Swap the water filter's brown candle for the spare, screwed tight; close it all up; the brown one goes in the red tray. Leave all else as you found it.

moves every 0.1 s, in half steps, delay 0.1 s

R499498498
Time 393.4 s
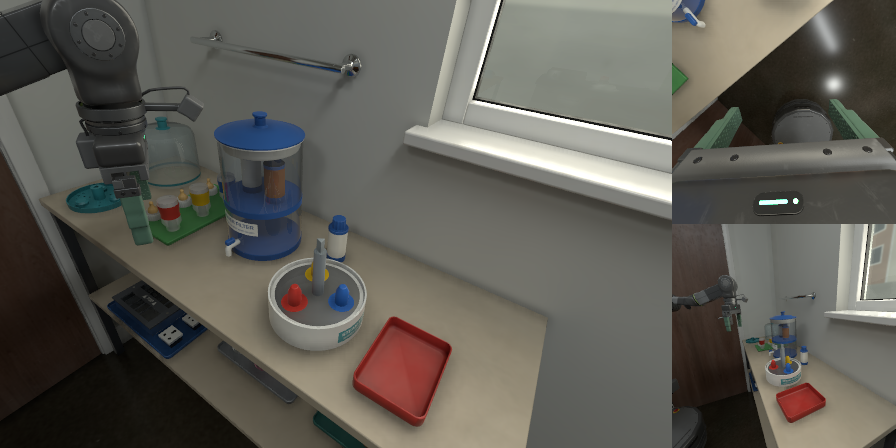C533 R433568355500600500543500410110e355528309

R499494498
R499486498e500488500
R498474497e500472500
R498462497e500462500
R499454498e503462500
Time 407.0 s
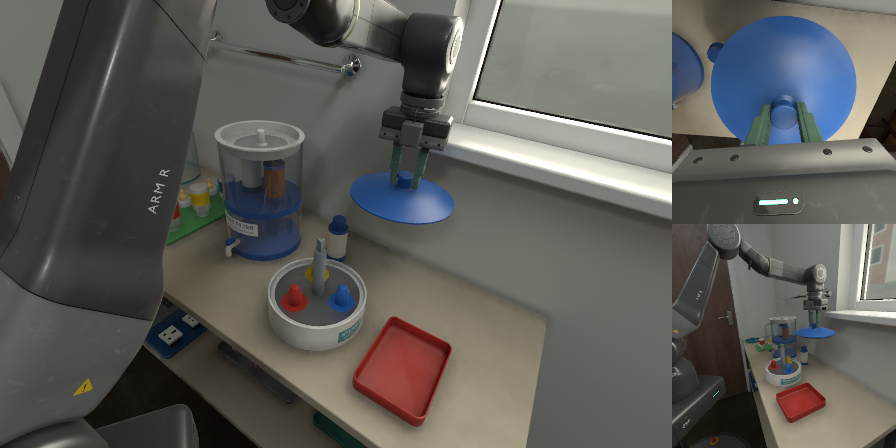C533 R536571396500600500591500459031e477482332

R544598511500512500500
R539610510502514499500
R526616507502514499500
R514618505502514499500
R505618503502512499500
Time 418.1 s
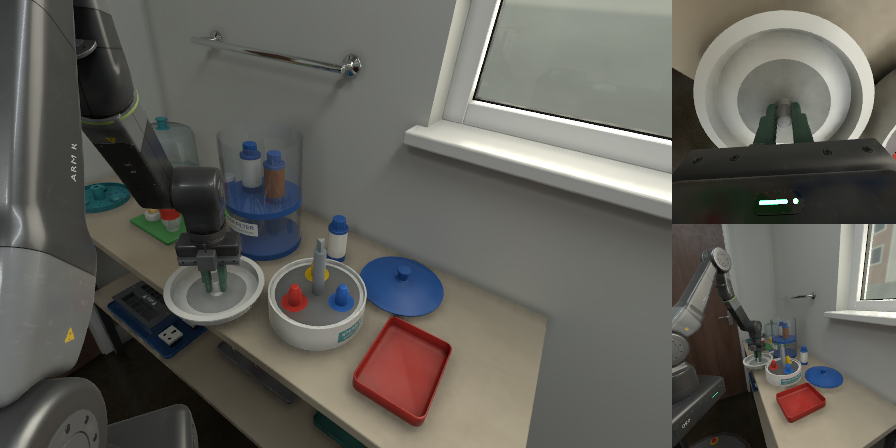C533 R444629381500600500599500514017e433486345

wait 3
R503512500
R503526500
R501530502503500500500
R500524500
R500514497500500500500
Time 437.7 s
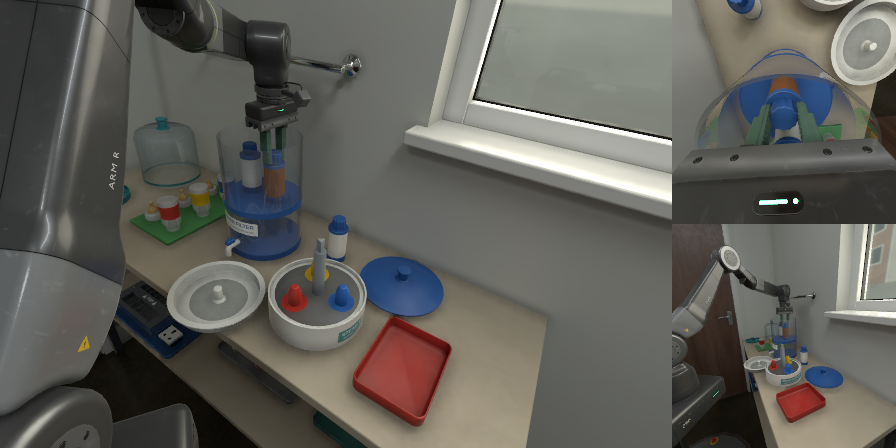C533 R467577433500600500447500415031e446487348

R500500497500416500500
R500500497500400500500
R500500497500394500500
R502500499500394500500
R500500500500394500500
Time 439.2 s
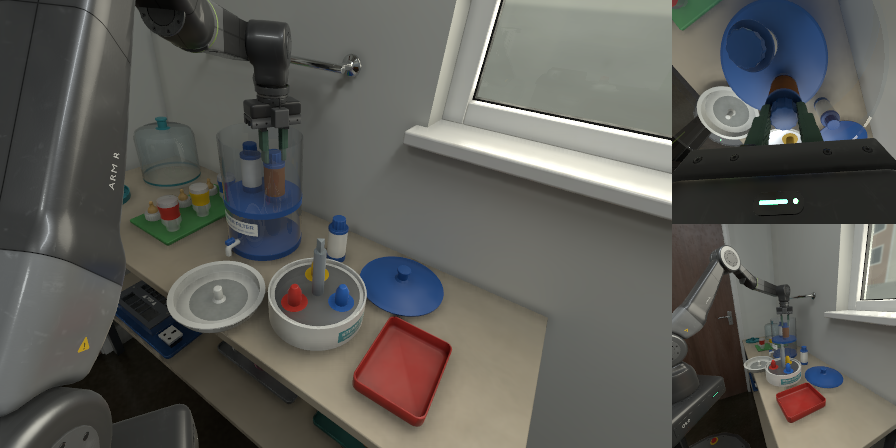C533 R467577433500600500571500571031e446487348

R500500500502392499500
R500500500502400499500
R499500498502414499500
R499500498502438499500
R499500498502470499500
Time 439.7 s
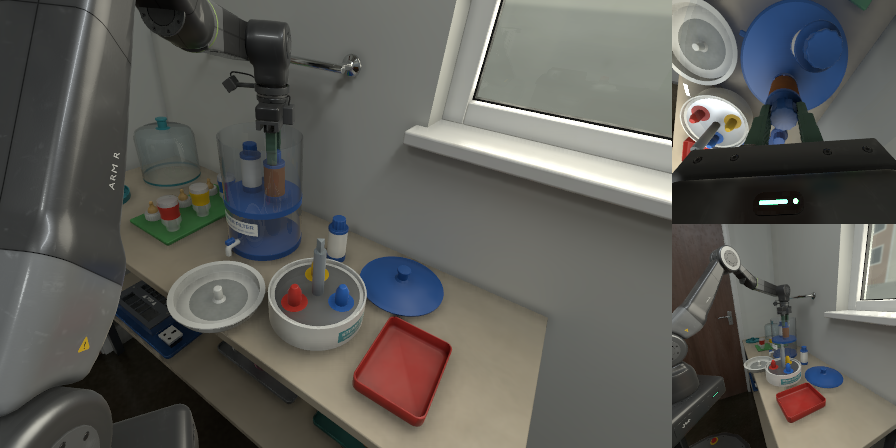C533 R467577433500600500495500600031e446487348

hold
hold
R499500498500502500516
hold
hold
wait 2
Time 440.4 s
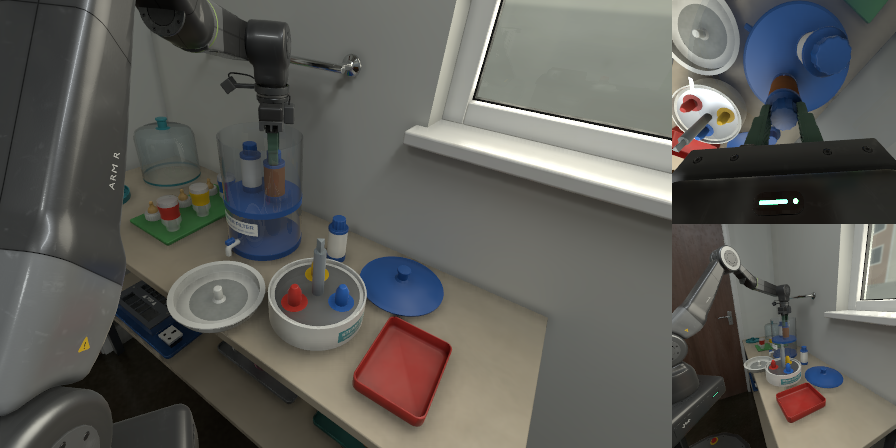C533 R467577433500600500492500600047e446487348

hold
R500498497502506499500
R500498497502538499500
R500498497501572502500
R502498499501594502500
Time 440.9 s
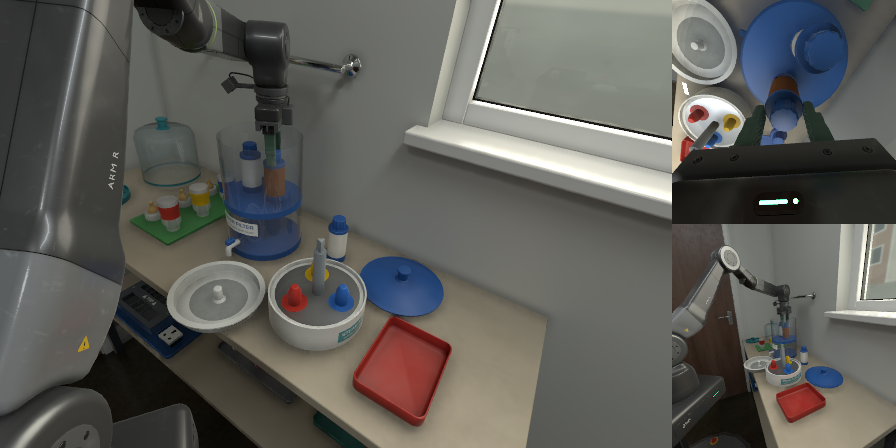C533 R467577433500600500520500598047e446487348

R502498499500602500500
R499498498500606500500
R499498498500606500500
R500498497500606500500
R500498497500606500500
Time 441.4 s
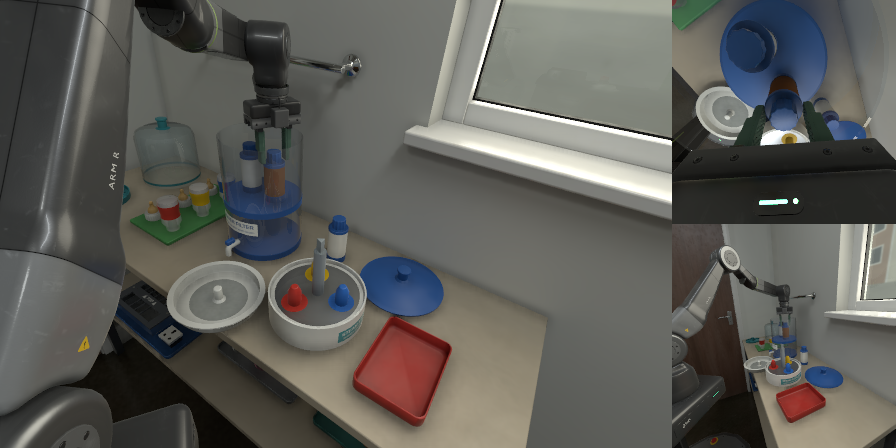C533 R467577433500600500588500547047e446487348

R500498497501608502500
R499498498501608502500
R500498497500606500500
R499498498500606500500
R499498498500606500500
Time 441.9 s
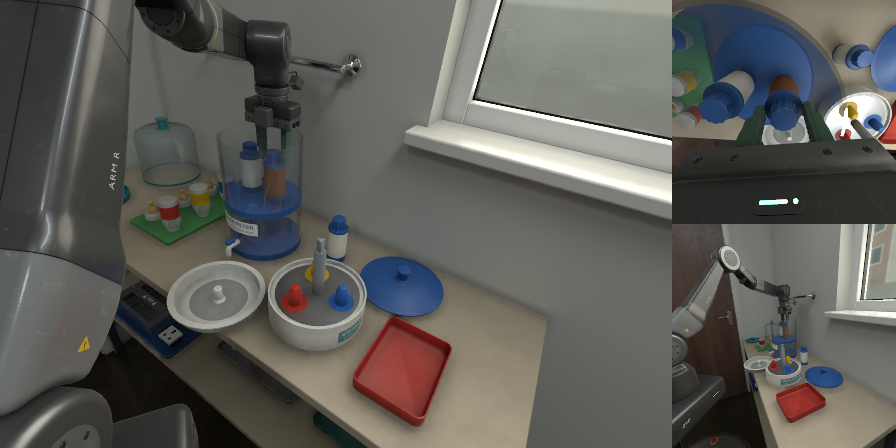C533 R467577433500600500581500442047e446487348

R500498497500606500500
R500498497501606502500
R500498497501608502500
R500498497500608500500
R499498498500604500500
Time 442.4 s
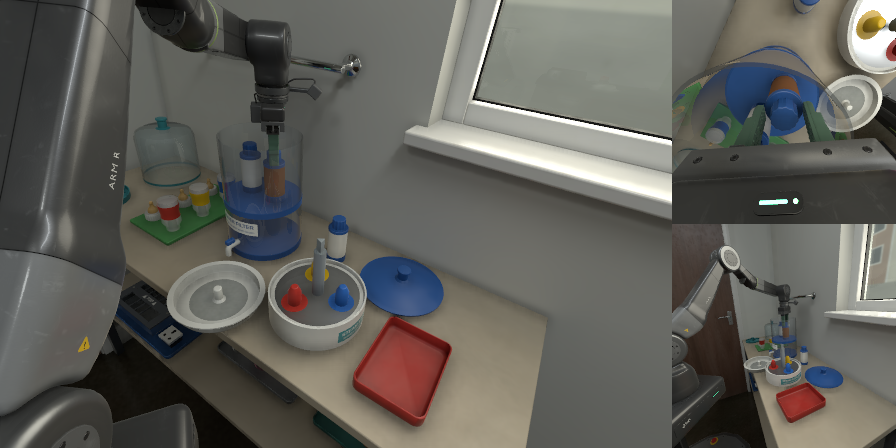C533 R467577433500600500494500400047e446487348

R499498498500592500500
R500498497500576500500
R500500497500546500500
hold
hold
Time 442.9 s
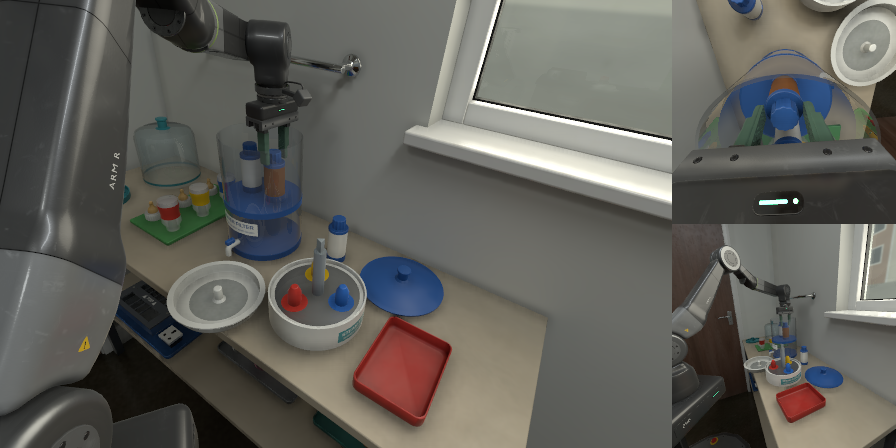C533 R467577433500600500442500418047e446487348

hold
R499498498502500499460
R499498498502500499460
R500498497500500500460
R500498497500500500463
hold
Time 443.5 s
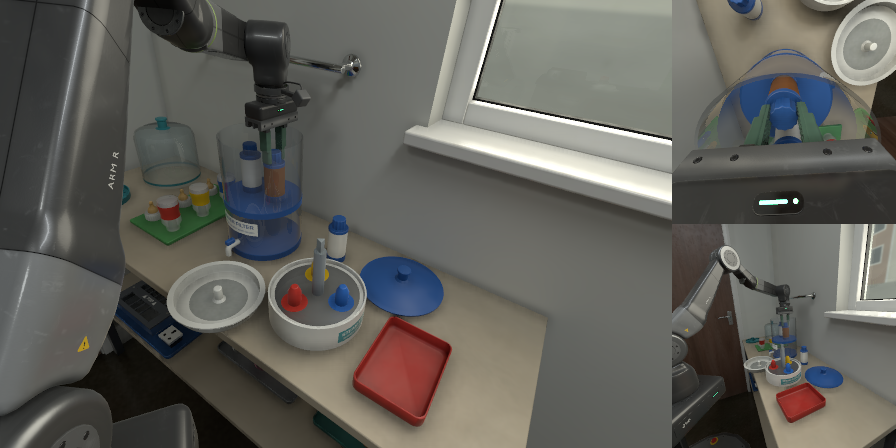C533 R467577433500600500442500418031e446487348

hold
R500498497500480500500
R500498497500444500500
R500498497500414500500
R500498497500400500500
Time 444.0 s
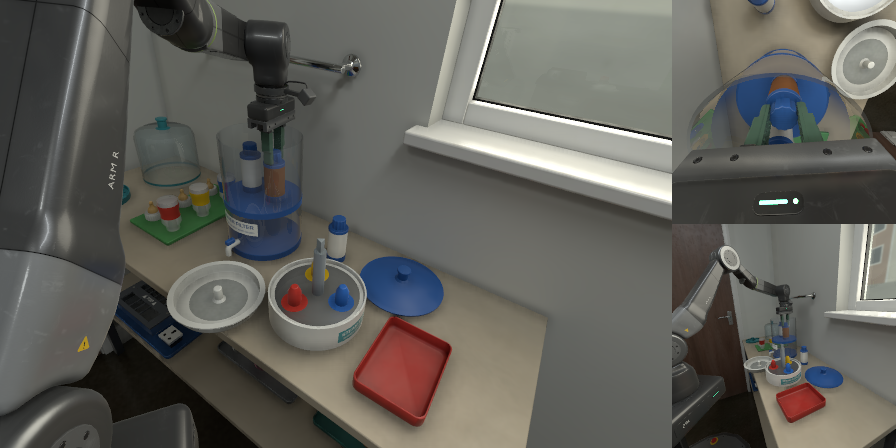C533 R467577433500600500476500403031e446487347

R500498497500396500500
R500498497500394500500
R500498497500392500500
R500498497500392500500
R499498498499394498500
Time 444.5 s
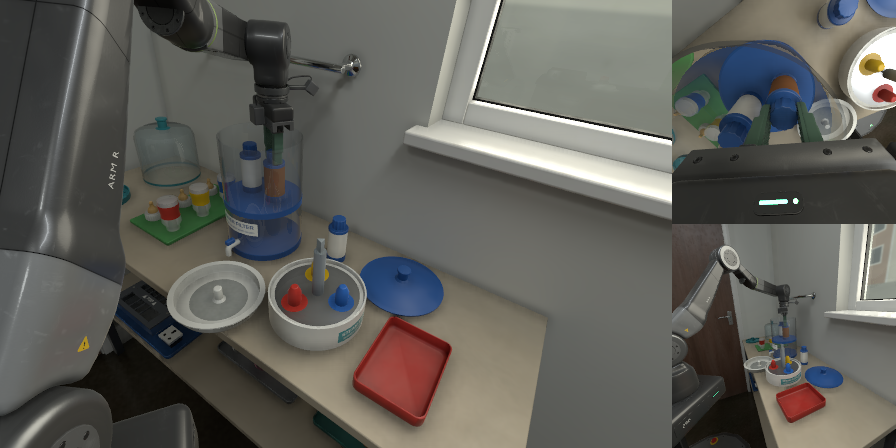C533 R467577433500600500569501427031e446487347

R499498498499394498500
R499498498499392498500
R500498500500392497500
R499498498502394499500
R499498498502394499500
